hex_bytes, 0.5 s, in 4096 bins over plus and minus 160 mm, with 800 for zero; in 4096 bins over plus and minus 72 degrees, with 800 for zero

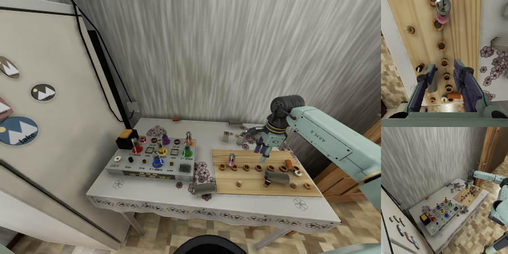R 319 449 374, 0 100 0, 19 0 98, 41. Base. Head 20 38. Camera 564, 0 62 79, 100 0 0

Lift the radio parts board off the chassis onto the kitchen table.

A1E7F36DF80980A5E7A7B800800800800800
